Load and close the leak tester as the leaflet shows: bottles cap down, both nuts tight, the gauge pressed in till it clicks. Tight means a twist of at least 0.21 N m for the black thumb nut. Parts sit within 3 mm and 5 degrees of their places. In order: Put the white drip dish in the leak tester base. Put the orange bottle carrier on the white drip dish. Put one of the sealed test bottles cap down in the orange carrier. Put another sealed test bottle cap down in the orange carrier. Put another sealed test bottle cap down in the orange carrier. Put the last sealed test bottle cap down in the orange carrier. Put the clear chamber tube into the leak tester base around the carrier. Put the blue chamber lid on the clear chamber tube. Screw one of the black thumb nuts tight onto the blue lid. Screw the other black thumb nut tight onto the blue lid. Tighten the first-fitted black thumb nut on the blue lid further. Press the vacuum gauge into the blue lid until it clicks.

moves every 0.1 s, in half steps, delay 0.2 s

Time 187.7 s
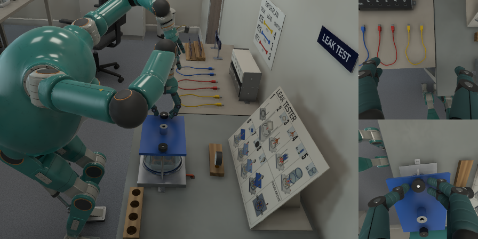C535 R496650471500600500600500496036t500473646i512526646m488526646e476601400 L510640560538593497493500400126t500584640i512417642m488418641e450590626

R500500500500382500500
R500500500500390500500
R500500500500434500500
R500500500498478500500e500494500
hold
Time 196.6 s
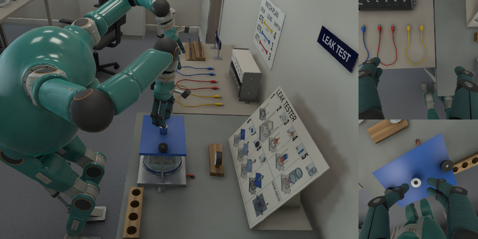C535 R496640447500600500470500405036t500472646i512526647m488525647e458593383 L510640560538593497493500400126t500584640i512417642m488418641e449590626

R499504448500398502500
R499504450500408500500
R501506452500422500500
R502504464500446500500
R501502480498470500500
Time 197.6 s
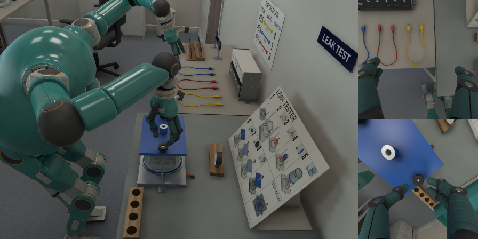C535 R497642428500600500579500439036t500472646i512526647m488525647e445595375 L510640560538593497493500400126t500584640i512417642m488418641e450590626

R502514500
R502528500
R500532500
R500526500
R500520500
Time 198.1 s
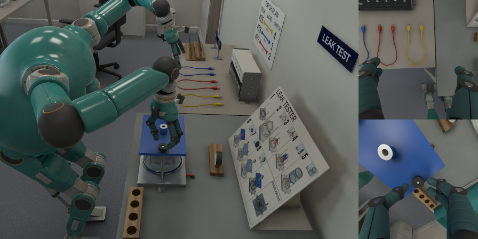C535 R497646428500600500579500439036t500472646i512526647m488525647e445596374 L510640560538593497493500400126t500584640i512417642m488418641e450590626

R500514500
hold
R500504500
hold
hold
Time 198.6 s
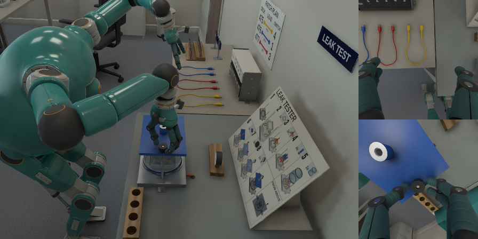C535 R497650427500600500579500439036t500472646i512526647m488525647e445597374 L510640560538593497493500400126t500584640i512417642m488418641e450590626

hold
Rt500509500i500491500m500492500
Rt500505498i500496499m500497499
R500500500500502500500t500518494i500486496m500487496
R500500500500504500500t500501500i500495500m500495500
R500500500500508500500t500498501i500500501m500498501
R500498500500518500500t500513496i500492498m500493498
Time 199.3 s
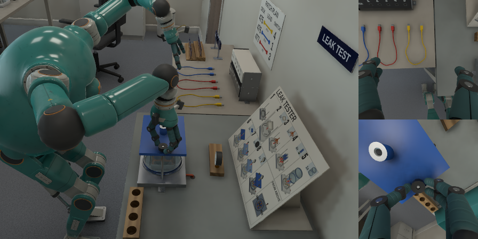C535 R497650428500600500579500438024t500479645i512519646m488519645e445597374 L510640560538593497493500400126t500584640i512417642m488418641e450590626

R500500500500554500500t500529486i500480491m500481492
R500500500500590500500t500539476i500471485m500472485
R502500500500604498500t500537477m500473486e498490502
R502500500500608498500t500537477i500470485m500471486
R502498498500610498500
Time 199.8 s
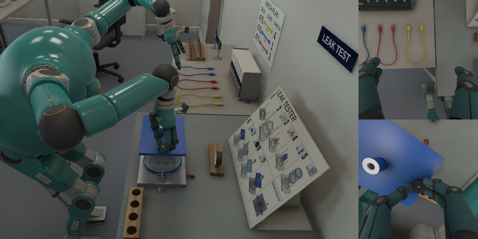C535 R497650428500600500548500412019t500481644i512517646m488517645e445597374 L510640560538593497493500400126t500584640i512417642m488418641e450590626

R500498498500608500500
R500498498500608500500
R500498498500608498500
R500498498498608498500
R500498498500610498500
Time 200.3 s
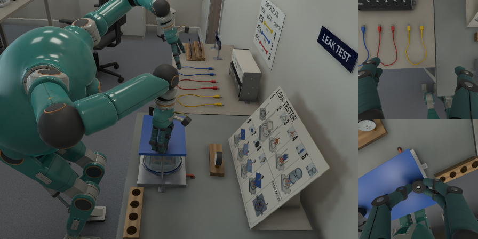C535 R497650428500600500451500413019t500481644i512517646m488517645e445596374 L510640560538593497493500400126t500584640i512417642m488418641e450590626

R500498498500610498500e496492500
R498498498500606498500
R498498498500592500500
R498498498500578500500
R498498500500560500500
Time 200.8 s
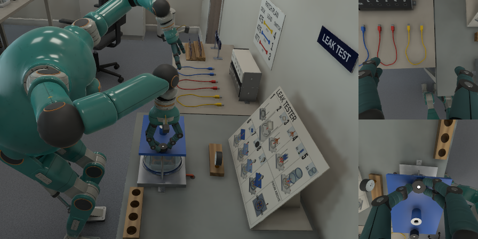C535 R497651428500600500400500496019t500481644i512517646m488517645e445596374 L510640560538593497493500400126t500584640i512417642m488418641e450590626

R498498500500546500500
R498498500500540498500
R498498500500538498500
R498498500500538500500
R498498500500538500500
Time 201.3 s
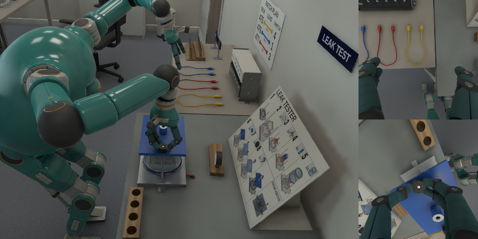C535 R497651427500600500412500548019t500481644i512517646m488517645e445596374 L510640560538593497493500400126t500584640i512417642m488418641e450590626

R498498502500540500500
R500498502500538498500
R500498504500528498500i500473486m500470485e498490502
R502498504500518500500
R500500502500496500500
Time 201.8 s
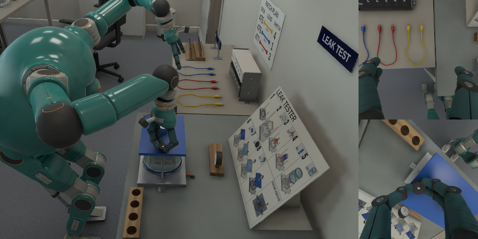C535 R497651427500600500435500576018t500481644i512514645m488518646e444596374 L510640560538593497493500400126t500584640i512417642m488418641e450590626

Rt500536478i500475487m500468484
R502500502
hold
hold
Rt500527487i500482492m500477491
Rt500508497i500494498m500493498
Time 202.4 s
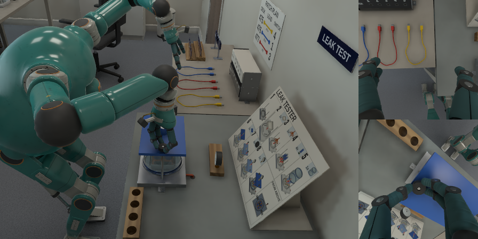C535 R496650427500600500436500577020t500480644i512515646m488520646e444595374 L510640560538593497493500400126t500584640i512417642m488418641e450590626

Rt500499500i500501500m500501500
Rt500498500i500502500m500502500
Rt500497500i500503500m500503500
Rt500496500i500505500m500503500
Rt500494500i500509500m500504500
Rt500496500i500510500
Rt500498501i500506501
Ri500502501
hold
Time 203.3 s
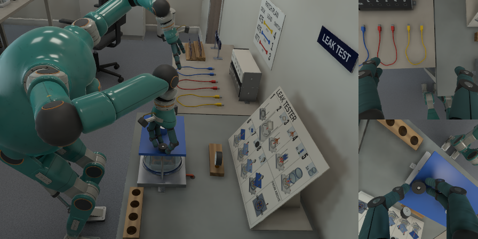C535 R497651427500600500437500577034t500473645i512524646m488525646e444595374 L510640560538593497493500400126t500584640i512417642m488418641e450590626

hold
R500496500
R500476500
R504460502500498498500
R520458507502492494500
R539468516501484488500
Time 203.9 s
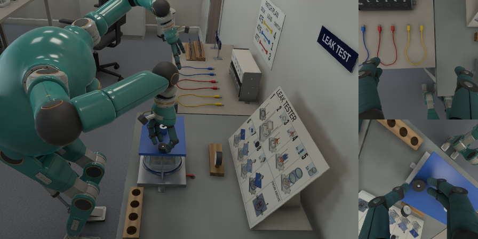C535 R497647427500600500436500577036t500473645i512526647m488526646e444594374 L510640560538593497493500400126t500584640i512417642m488418641e450590626

R564482524501472476500
R584496531502462468500
R594508534504454468500
R598516536506448474500
R602526536509444489500
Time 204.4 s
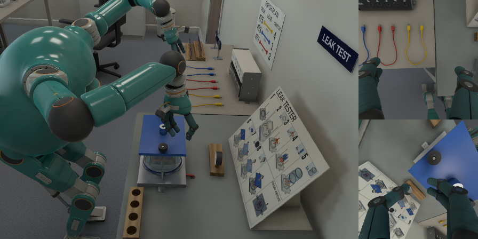C535 R513641433519598504421513559036t500473645i512526647m488526646e449594377 L510640560538593497493500400126t500584640i512417642m488418641e450590626

R602534534508444508500
R592546530509452519500
R578554527507462524500
R553560519507472518500
R533562512505482510500
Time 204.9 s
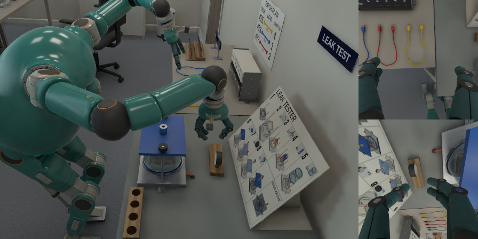C535 R538649442514597521403510520036t500473645i512526647m488526646e467602389 L510640560538593497493500400126t500584640i512417642m488418641e450590626

R516544503502490504500
R506524502
R500510500
R498506500500500500500
hold
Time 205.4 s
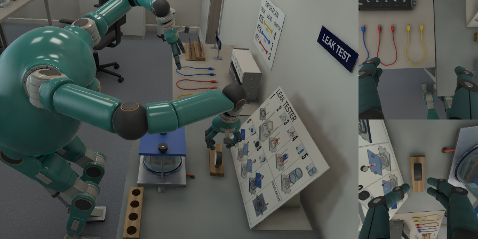C535 R546662445501597526400500504036t500473645i512526647m488526646e477610400 L510640560538593497493500400126t500584640i512417642m488418641e450590626

hold
hold
R502516496500502500500t500501500i500499500m500499500
R502530494500504500500
R500536494
R500532498
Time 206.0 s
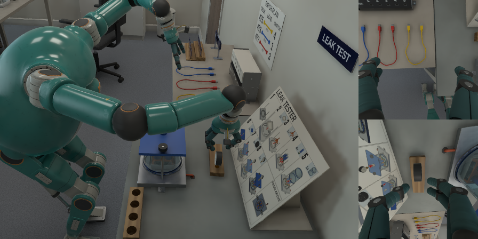C535 R546663445501597526400500505035t500473645i512526647m488525646e477611399 L510640560538593497493500400126t500584640i512417642m488418641e450590626

R500532500
R500528500
R500522500
R500514500
R500510500
